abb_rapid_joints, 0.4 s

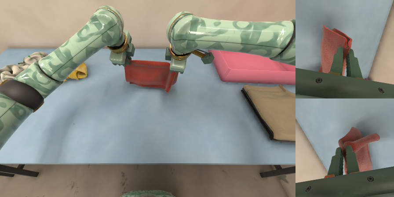R joints 106 28 -94 102 96 -106 32, 590 -118 172, 51 -13 -85, -83 18 -53, 8. L joints 79 20 -57 93 82 -114 -9, 630 84 171, 51 -10 -85, 83 -19 52, 9. Torso joints 258. Base. Head 0 52. Camera 176 0 485, 62 0 -79, 0 -100 0
T_ROB_R: MoveAbsJ [106.0,27.6,-93.7,102.4,95.5,-106.0,32.2], vmax, fine, tool0;
T_ROB_R: g_MoveTo 8.4;
T_ROB_L: MoveAbsJ [79.2,20.4,-57.0,93.2,82.4,-113.7,-8.9], vmax, fine, tool0;
T_ROB_L: g_MoveTo 8.9;
Set_torso [257.8];
Set_base [0.0,0.0,0.0];
Set_head [-0.1,51.9];

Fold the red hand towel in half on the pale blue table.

T_ROB_R: MoveAbsJ [98.0,32.0,-91.6,102.5,73.8,-92.2,14.9], vmax, fine, tool0;
T_ROB_R: g_MoveTo 4.9;
T_ROB_L: MoveAbsJ [75.1,19.1,-61.2,96.6,65.8,-112.0,5.2], vmax, fine, tool0;
T_ROB_L: g_MoveTo 4.9;
Set_base [0.0,0.1,0.0];
Set_head [-0.2,51.8];
